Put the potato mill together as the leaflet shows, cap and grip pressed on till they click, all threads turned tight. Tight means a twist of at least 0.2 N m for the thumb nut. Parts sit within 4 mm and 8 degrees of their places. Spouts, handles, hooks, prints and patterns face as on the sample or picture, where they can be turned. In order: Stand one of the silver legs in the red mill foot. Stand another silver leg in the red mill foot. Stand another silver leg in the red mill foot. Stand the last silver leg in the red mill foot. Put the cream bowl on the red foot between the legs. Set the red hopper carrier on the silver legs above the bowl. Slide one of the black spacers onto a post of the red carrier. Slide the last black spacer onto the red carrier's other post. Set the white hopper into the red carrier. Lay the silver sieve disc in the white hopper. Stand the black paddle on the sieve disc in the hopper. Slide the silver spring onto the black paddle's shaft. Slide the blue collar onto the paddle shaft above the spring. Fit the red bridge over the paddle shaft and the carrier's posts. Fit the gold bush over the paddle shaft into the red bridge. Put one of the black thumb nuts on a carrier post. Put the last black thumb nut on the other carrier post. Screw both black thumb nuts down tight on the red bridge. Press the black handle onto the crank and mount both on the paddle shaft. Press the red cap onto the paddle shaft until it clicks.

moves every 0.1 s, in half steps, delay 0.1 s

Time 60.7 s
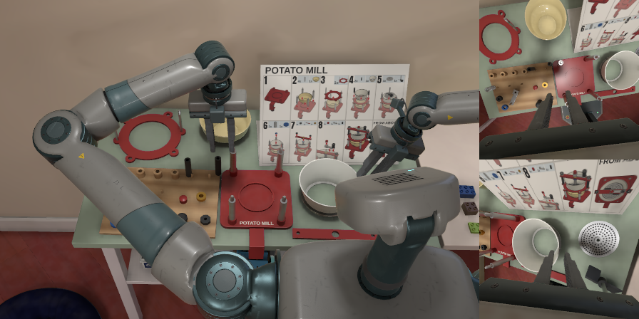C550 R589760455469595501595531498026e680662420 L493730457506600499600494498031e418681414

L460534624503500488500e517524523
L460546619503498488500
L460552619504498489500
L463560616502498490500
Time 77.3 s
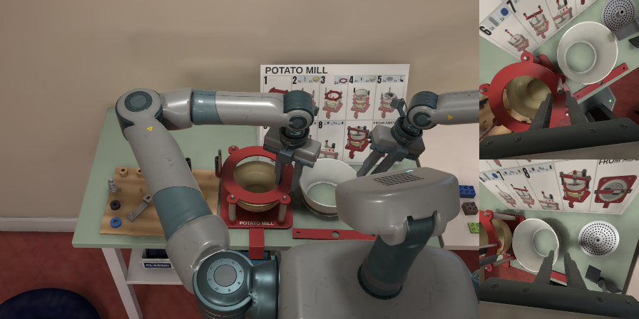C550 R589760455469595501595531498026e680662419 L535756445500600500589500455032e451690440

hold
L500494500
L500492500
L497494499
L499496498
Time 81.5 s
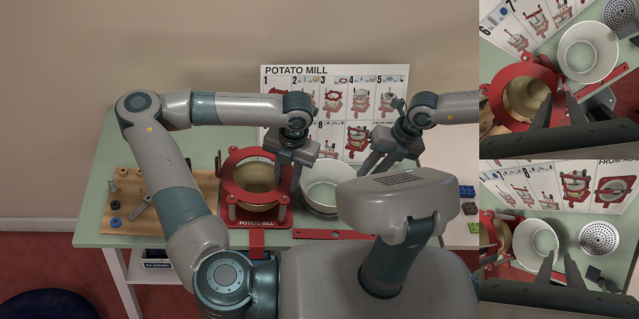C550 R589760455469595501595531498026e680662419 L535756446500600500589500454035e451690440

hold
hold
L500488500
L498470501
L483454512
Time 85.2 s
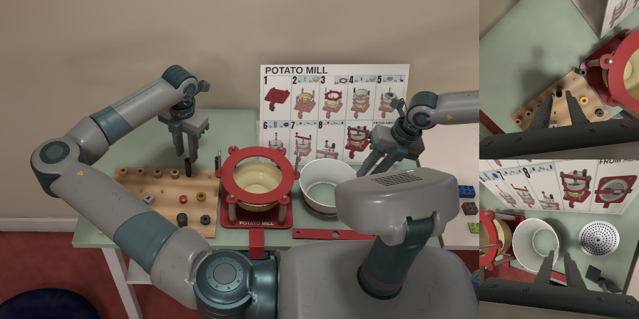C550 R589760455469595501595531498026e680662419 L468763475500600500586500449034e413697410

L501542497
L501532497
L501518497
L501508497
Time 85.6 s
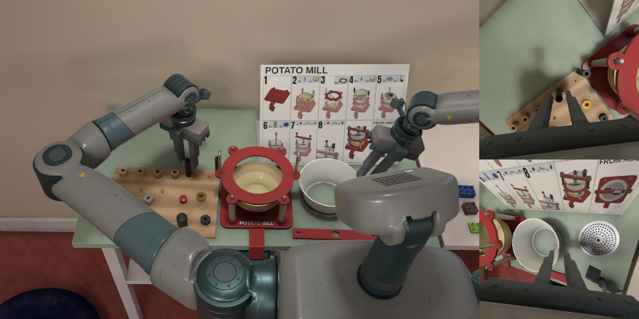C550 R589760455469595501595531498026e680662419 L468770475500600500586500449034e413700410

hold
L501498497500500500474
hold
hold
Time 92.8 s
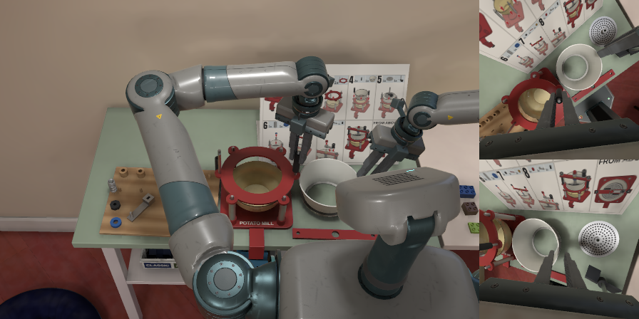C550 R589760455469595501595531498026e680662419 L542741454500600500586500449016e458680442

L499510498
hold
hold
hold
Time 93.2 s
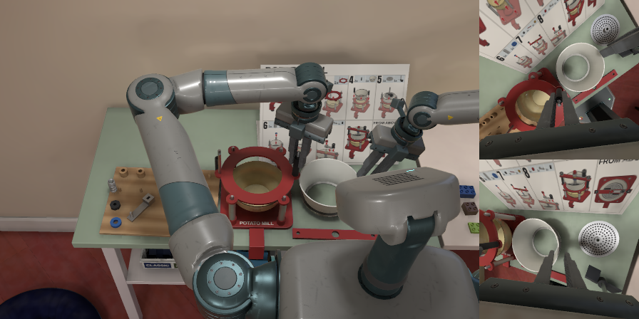C550 R589760455469595501595531498026e680662419 L542744454500600500586500449016e458681442

L499498498500500500518
hold
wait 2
L499494498
L499478498
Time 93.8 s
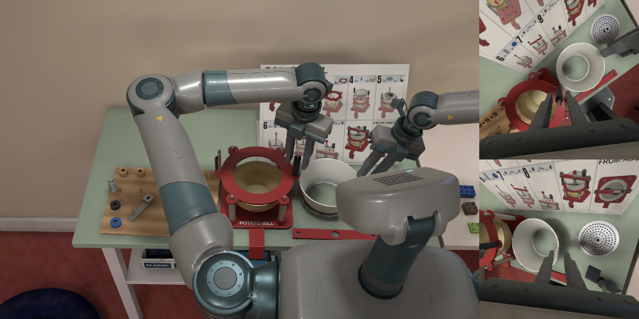C550 R589760455469595501595531498026e680662419 L542744454500600500586500449034e458681442

L499452498
L495418498e502448490
L487390501
L473374508500502500500
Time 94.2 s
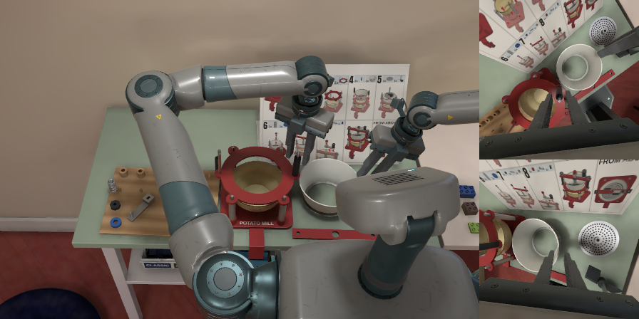C550 R589760455469595501595531498026e680662419 L542738455500600500586500449034e458678441

L458372515500506500500
L436382523500510500500e465448467
L416400532500516500500e451444456
L395434539500520500500e434466453
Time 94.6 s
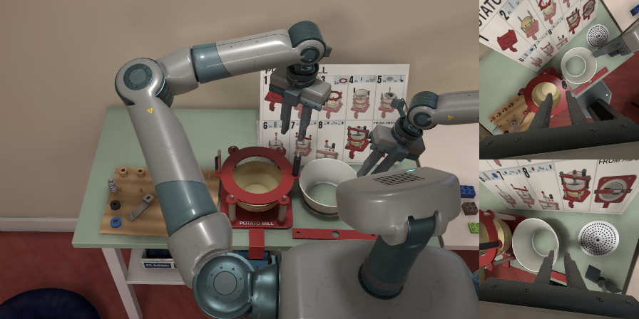C550 R589760455469595501595531498026e680661420 L536717457500600500584500447034e455667437

L382468545500524500500e427482452
L377508548501528502500e425506455
L378540547501528502500e427526461
L389570542501524502500e433546469
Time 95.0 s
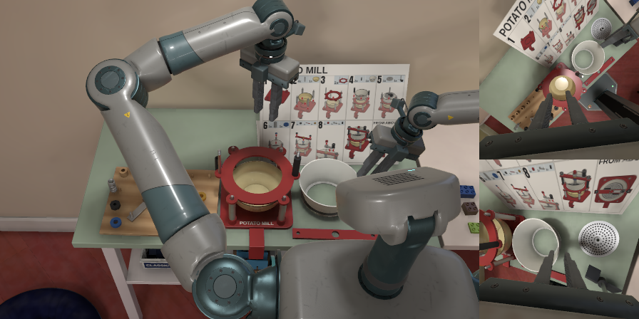C550 R589760455469595501595531498026e680661420 L517710465501600500577499436034e443662429

L401588539501520502500
L416604532501518502500
L427614529501514502500
L442624522500510500500
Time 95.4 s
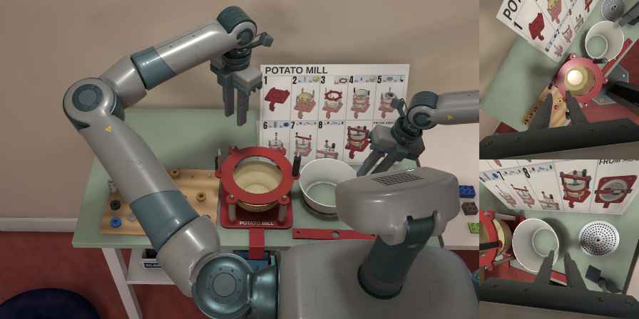C550 R589760455469595501595531498026e680661419 L500723472500600500568500426034e432671424

L453628517502508499500
L464630512
L475628507
L486610504
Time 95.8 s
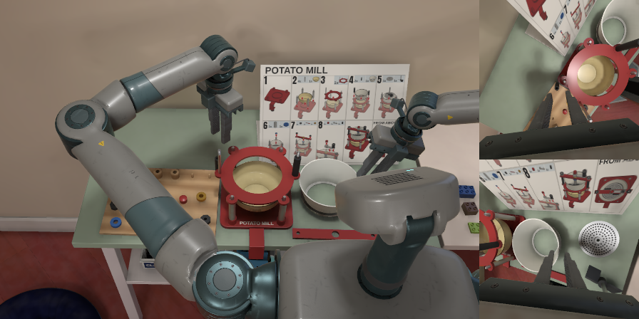C550 R589760455469595501595531498026e680661420 L491745476500600500564499423034e425684422

L494584501
L497550499
hold
hold
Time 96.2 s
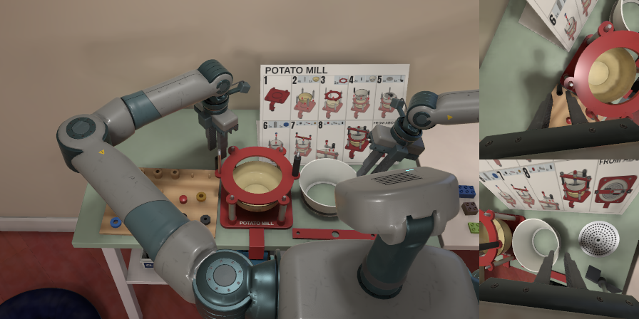C550 R589760455469595501595531498026e680661420 L489761476500600500563500423034e424692421

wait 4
L502498499
hold
hold
R495510498 L504508498
R488522499501500502500 L505522498
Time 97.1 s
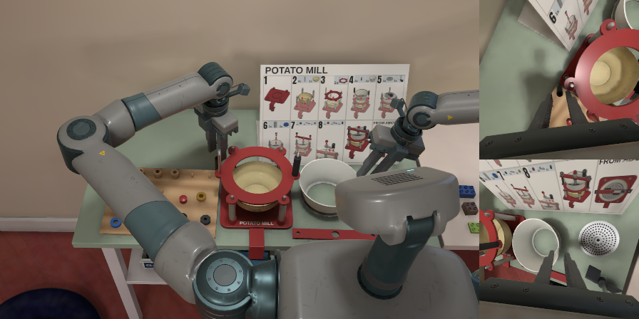C550 R589760455469595501595531498026e680661420 L489762477500600500563500423034e424692421

R484536499 L505536496
R483542501 L503544497
R486540498 L501540497
R488532499 L501532497
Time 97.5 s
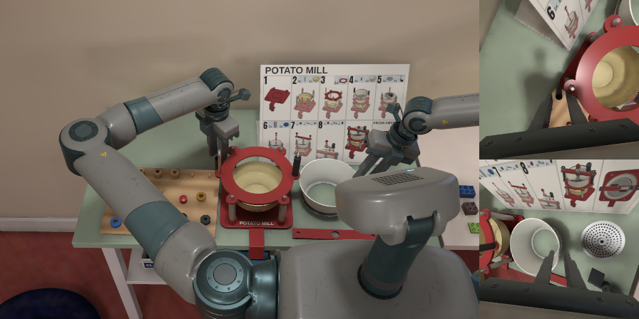C550 R587765455468595501595532499026e678664422 L490767476500600500564500423034e424695422

R494520496 L501518497
hold
hold
R501498497500500500474 L501498497500500500474
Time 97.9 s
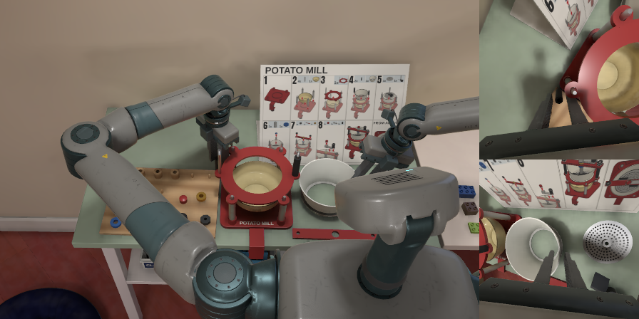C550 R585770455468595501595532499026e676667424 L490771476500600500563500423034e424697422

hold
hold
hold
hold
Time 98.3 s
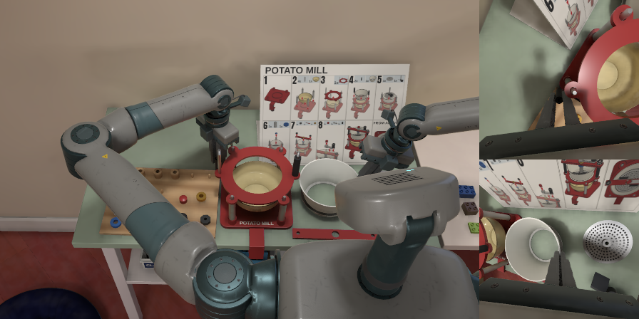C550 R585770455468595501595532498002e676667424 L490771476500600500563500423016e424697422

hold
L500476500
L501450497
L501414497e506458504
L501386493e504442500
L501368488
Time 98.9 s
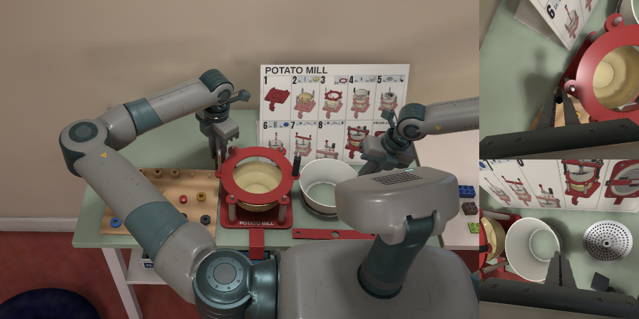C550 R585770455468595501595532498002e676667424 L490765476501600500564500423016e424694422

L503358483
L504356474
L505358467
L505362454
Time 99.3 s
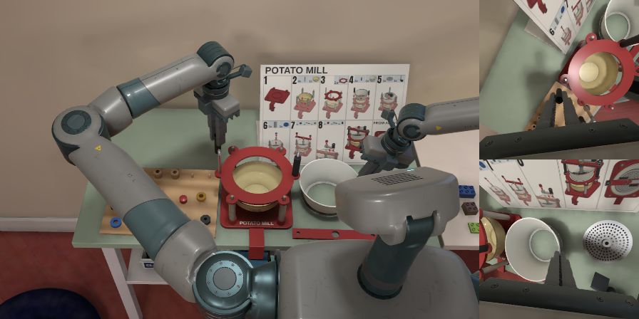C550 R585770455468595501595532499002e676667424 L490742474501600501564500423016e424684420

L506372442e501436484
L508394426
L509424419
L508468426
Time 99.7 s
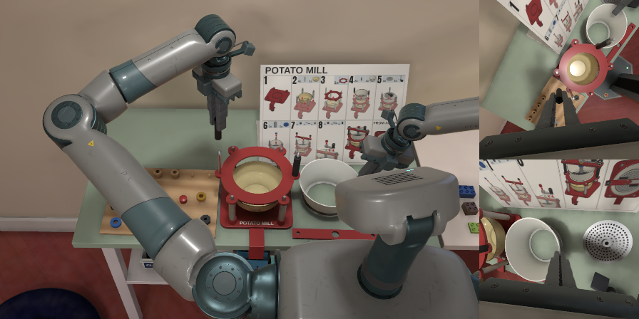C550 R585770455468595501595532498002e676667424 L491721466501600501564500423016e423673417

L506504447
L503516468
L502512486
hold
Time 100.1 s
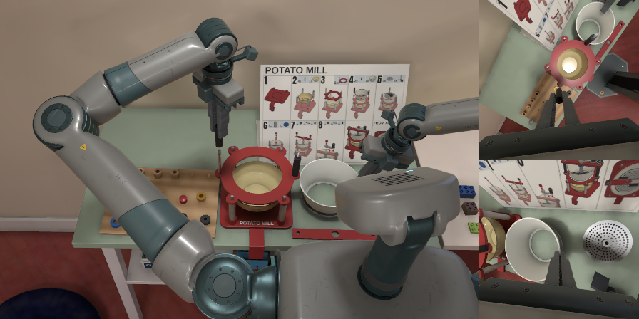C550 R585770455468595501595532498002e676667424 L492718456500600500563500423016e421672414

L503500497
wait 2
L501500497
L501504497
L500508496
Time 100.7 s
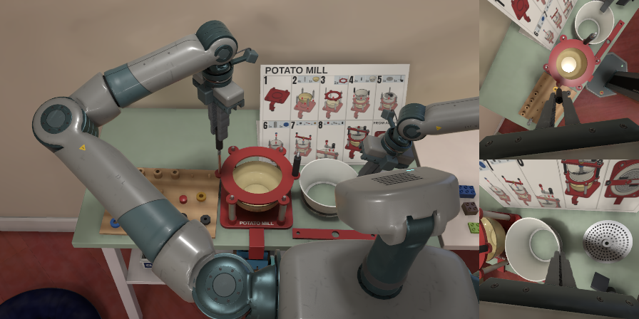C550 R585770455468595501595532498002e676667424 L492719455500600500563500423016e421672414

L500510496
L501510497
L501510497
L501510497
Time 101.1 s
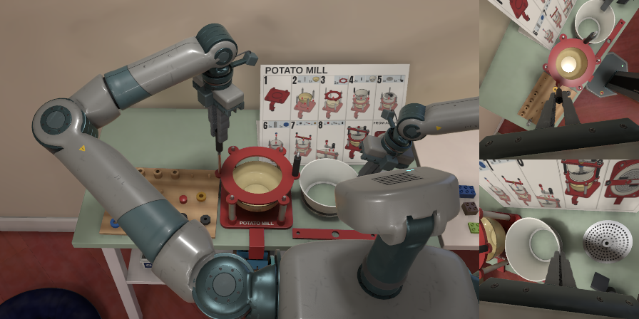C550 R585770455468595501595532498002e676667424 L492721455500600500563500423016e420673414

L501510497500500504500
L504510498
L504510498501500506500
L504510498
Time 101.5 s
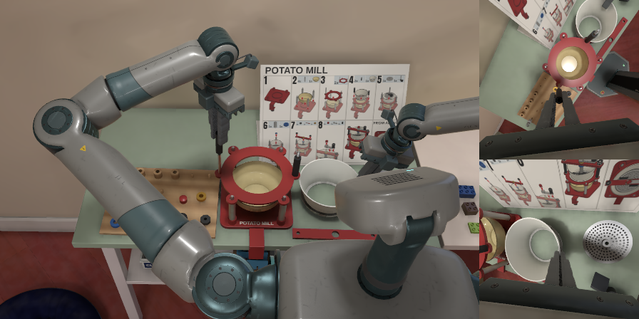C550 R585770455468595501595532498002e676667424 L492723455499600500563501423016e421674414

L503510497500500504500
L501508497
L501510497
L501510497
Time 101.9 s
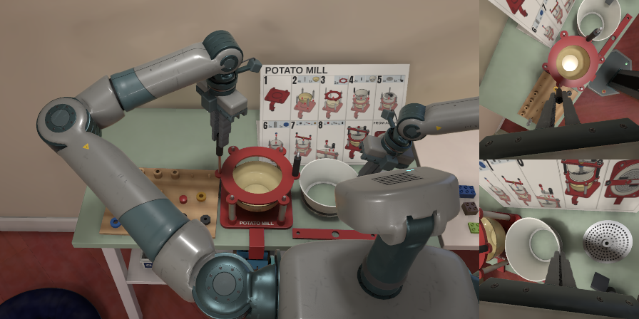C550 R585770455468595501595532498002e676667424 L492725455496600500563502423016e422674416

L499510498501500497500
L499508498502500495500
L497508499501500493500
L499506498499500494500
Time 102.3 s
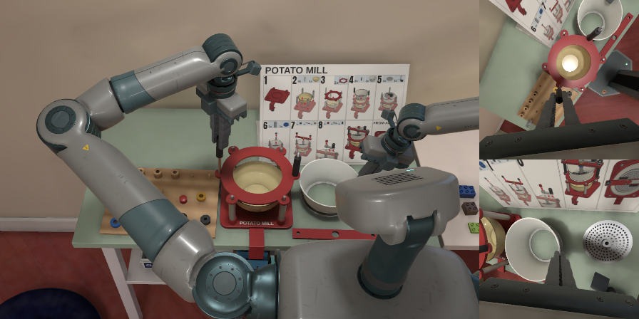C550 R585770455468595501595532498002e676667424 L492727455497600500564502423016e421675415

L499504498
hold
hold
hold
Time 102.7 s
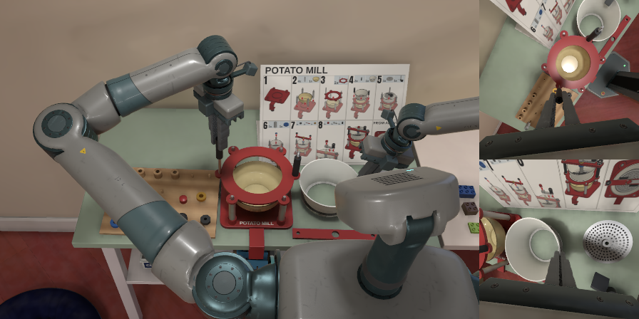C550 R585770455468595501595532498002e676667424 L492728455500600500563500423016e420677414

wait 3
L500498496
hold
hold
L501498497
hold
hold
L501510497
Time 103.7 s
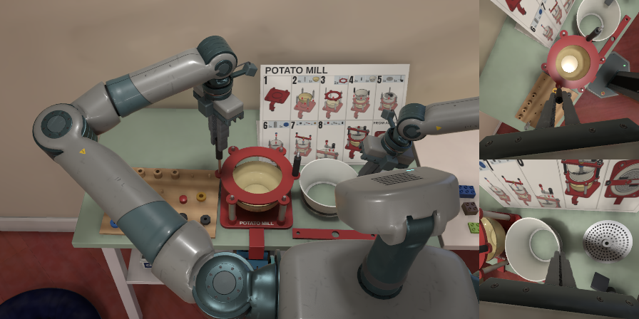C550 R585770455468595501595532498002e676667424 L492728455500600500564500423016e419677414

L501522497
L501538497
L501550497e496522502
L501556497e493522499
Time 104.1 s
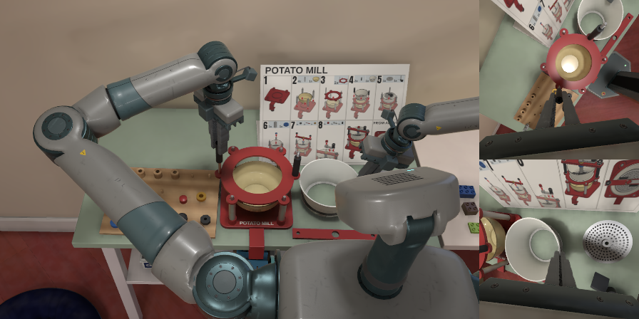C550 R585770455468595501595532499002e676667424 L492732455500600500564500423016e419679414

L501558497
L502550499
L502538499
L501524497
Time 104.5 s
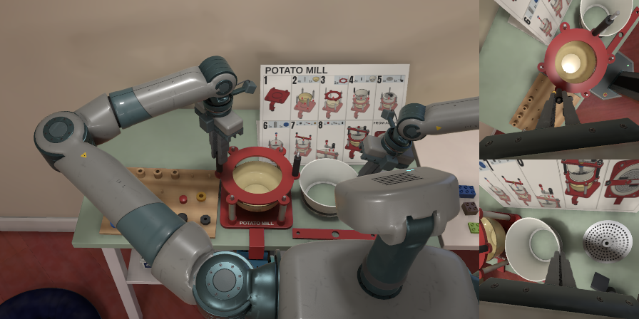C550 R585770455468595501595532498002e676667424 L492742455500600500564500423016e418682414

hold
hold
hold
hold
L502498499500500500518
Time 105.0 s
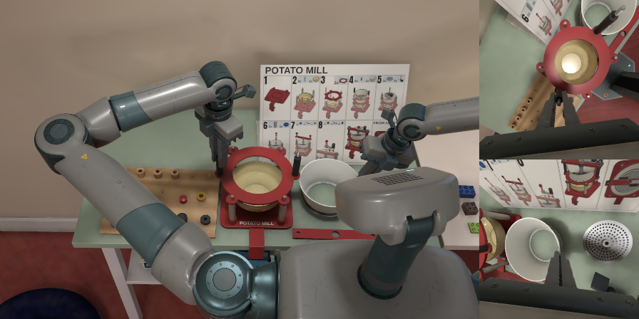C550 R585770455468595501595532498002e676667424 L492744455500600500564500423016e418684414

hold
hold
hold
R506492499 L501486497
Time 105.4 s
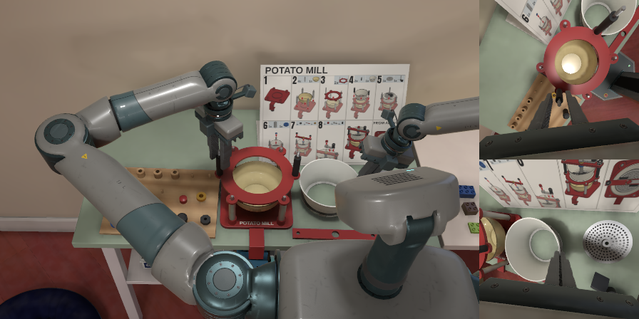C550 R585770455468595501595532498002e676667424 L492744455500600500564500423034e418684414

R519480498 L501464497
R525462497 L497432497
R522446496e521478475 L492400497
R512426497e515466475 L476380500
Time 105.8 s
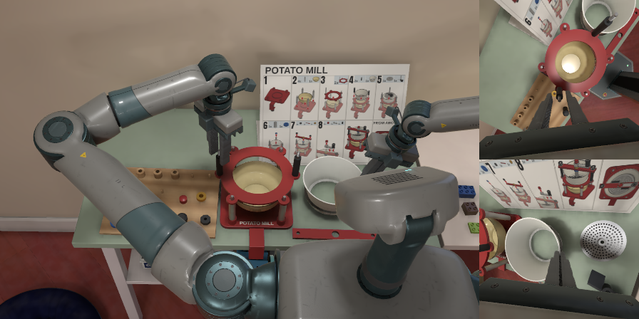C550 R588766455468595501595532498002e678666422 L492738455500600500564500423034e418682414

R503400497e509454472 L454376501
R498380495e507446468 L427398503
R492368493e505444467 L398434503
R489362490500502500500e500442467 L379478505
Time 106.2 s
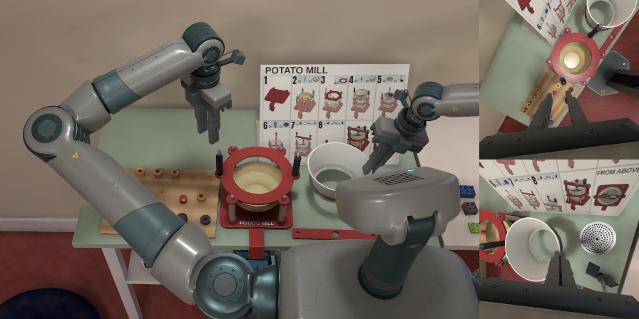C550 R589750455468595501595532498002e681658417 L483719456501600500564499423034e417675410

R483360486500504500500e494440468 L370518505
R478362481500506500500e488438468 L370548505
R472364478498508501500e482436471 L375566505
R462368474499512503500e474432472 L382578506
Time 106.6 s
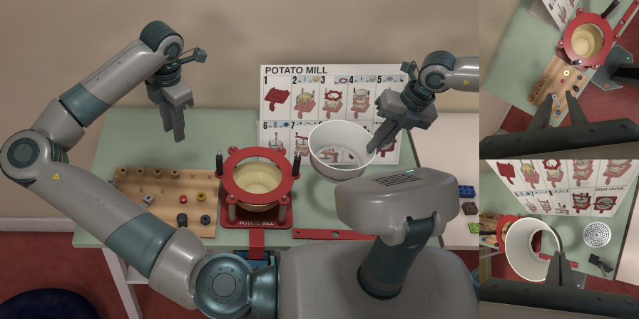C550 R586727453469595502595531496002e680648411 L462722457501600499563499423034e408679399

R450374468499518503500e463428473 L386586506
R437388463500524500500e451424474 L390592504
R422404459500532500500e434418475 L394596504
R410430458500540500500e419416478 L396598504
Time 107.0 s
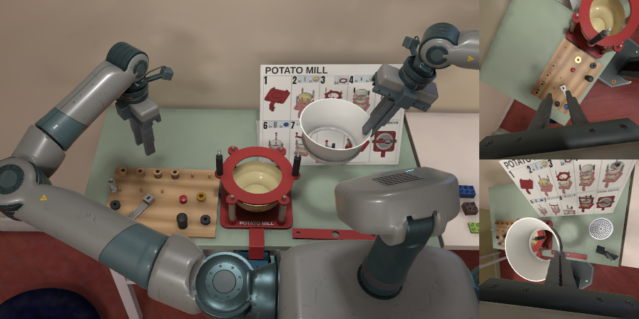C550 R577707448469595505594532486002e675635406 L443737458501600499563499423034e401687388

R403460461501544502500e407420479 L401600504
R401490466501546502500e396426484 L405604504
R400516473501548502500e385434489 L409606504
R399538480499546503500e370440494 L423596505
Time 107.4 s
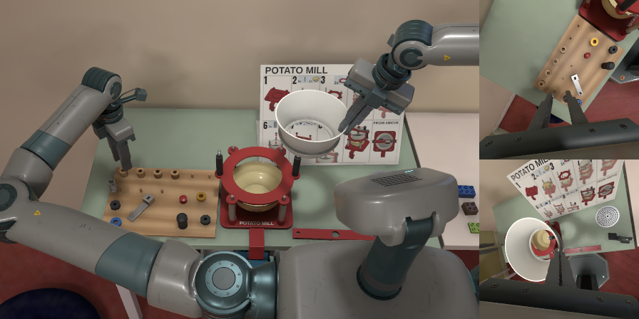C550 R561701442472595513587531462002e660621402 L426754459501600499564499423034e397693381

R397558486499544503500 L439582502
R401576490501540502500 L462556500
R408592496501534502500 L482530499
R419602500501526502500
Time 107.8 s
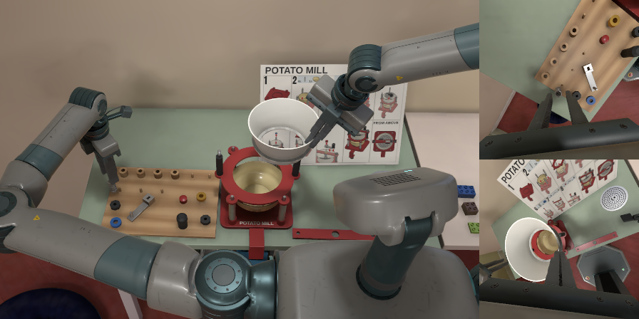C550 R543711440476595519575531441002e636611401 L416768460501600499563499423034e396697378

R430610501501520502500e355506514
R448604502501514502500 L504498498501502502500
R470590501
R487562500
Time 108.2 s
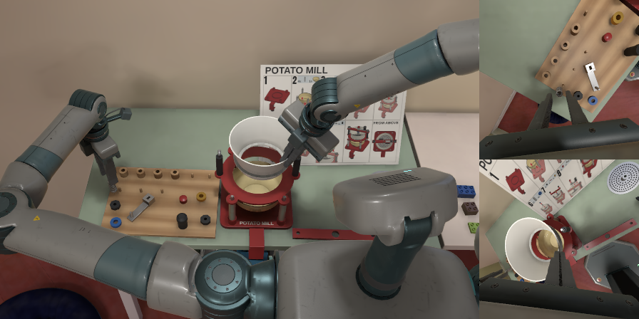C550 R531729441478595522567531433002e612611403 L415769460500600500563500422034e396697378

R497534499
R501512497501500502500
hold
hold
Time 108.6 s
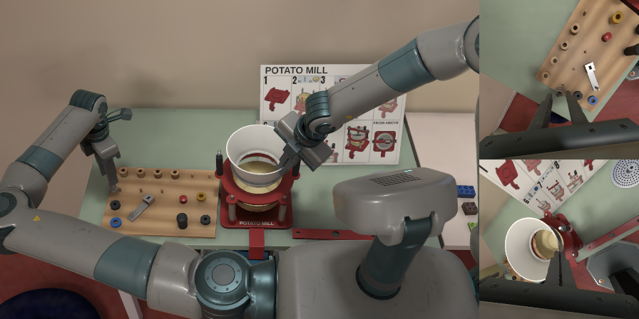C550 R530735441477595522567532433002e604613404 L416769460500600500563500422034e396697377

hold
R502500499
R502504499
R501508497501500502500
R501510497
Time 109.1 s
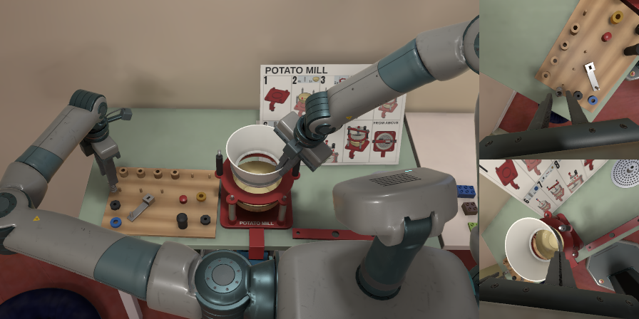C550 R530736441477595522567532433002e604613404 L415769460500600500563500422034e396697377

R501510497
R501510497
R501510497
R504512498
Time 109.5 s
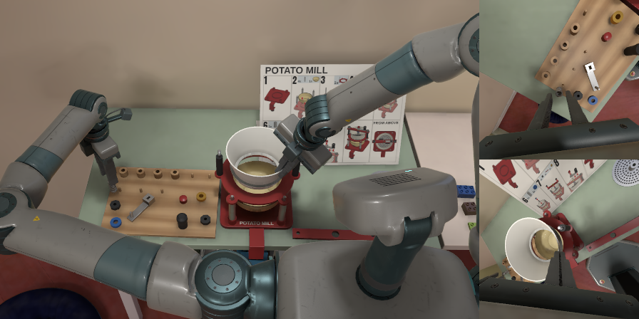C550 R530738441477595522567532433002e602613404 L416769460500600500563500422034e396697377

R504510498
R504510498
R501510497
R501512497
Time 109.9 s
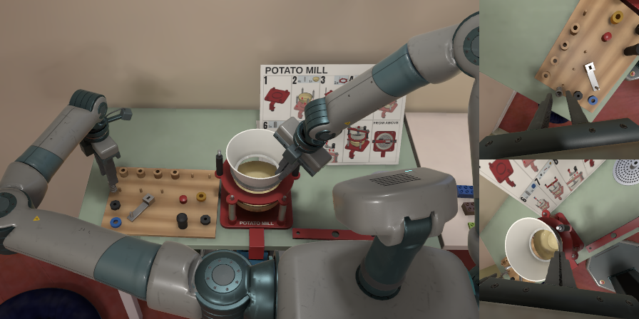C550 R530740441477595523567532433002e601614405 L416769460500600500563500422034e396697377

R501512497
R501512497
R501510497
R504510498
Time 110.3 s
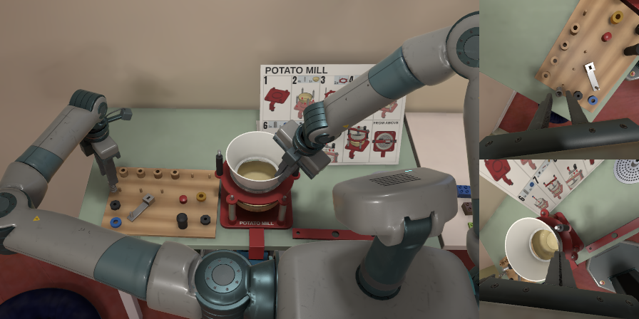C550 R530742441477595522567532433002e598614405 L416769460500600500563500422034e396697377

R504510498
R504512498
R501508497
R501504497
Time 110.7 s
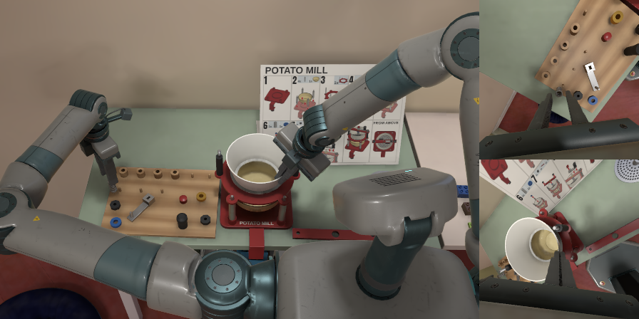C550 R530744441477595522567532433002e597615405 L416769460500600500563500422034e396697377

hold
hold
R502498499500500500524
hold
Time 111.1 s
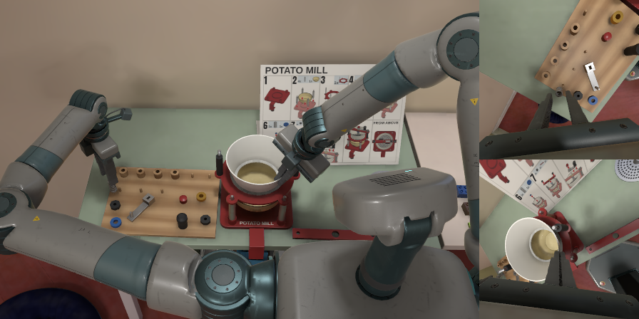C550 R530745441477595522567532433002e596615405 L416769460500600500563500422034e396697377

hold
hold
R503496497
R507480492
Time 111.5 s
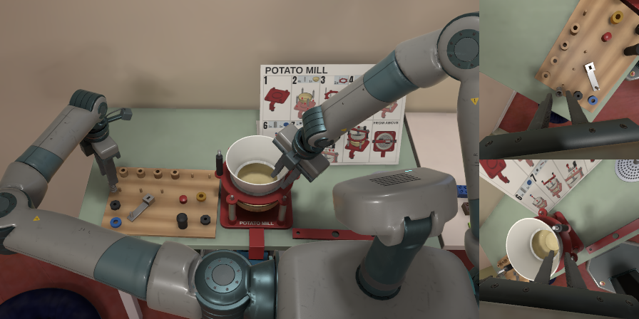C550 R530745441477595522567532433026e596615405 L416769460500600500563500422034e396697377

R512462488
R521452488
R533454489
R561472494498498496500
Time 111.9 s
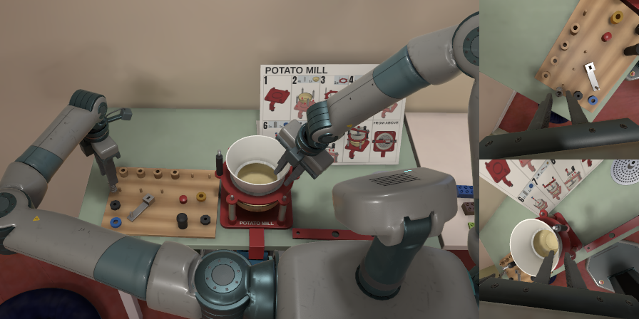C550 R532740440477595523567532433026e601613404 L416769460500600500563500422034e396697377

R590494499496498495500
R614516505492498493500
R627530508491498491506 L502496499
R631542513491496489500e609542547
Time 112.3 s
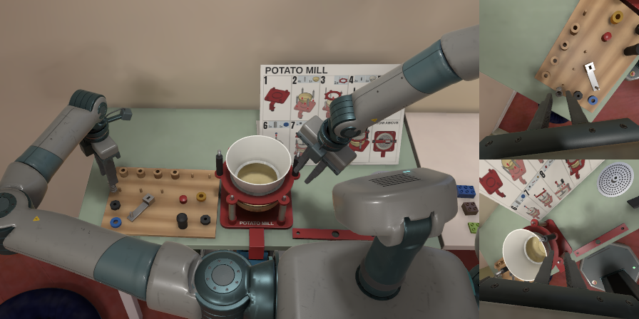C550 R547739440479596520568529433026e614612405 L416769460500600500563500422034e396697378

R631548517491496489509e629566560
R627552523488496488500e647594571
R626556530488496488500e656616572
R622558536489496485500e650632563
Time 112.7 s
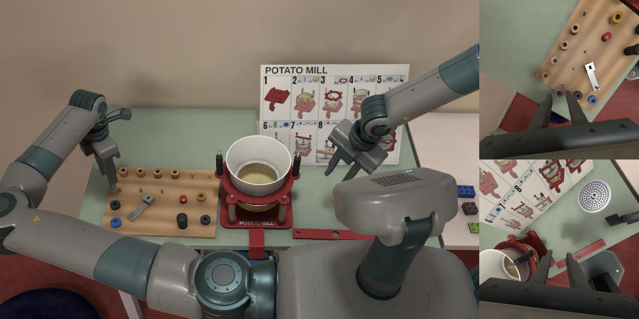C550 R568747443485598513571520433035e636621413 L415768460500600500563500422034e396697377

R620560542489496485500e641642552
R617562548492498486500e623640538
R614562551492498486500e609636527
R611566555492498488500e586616515
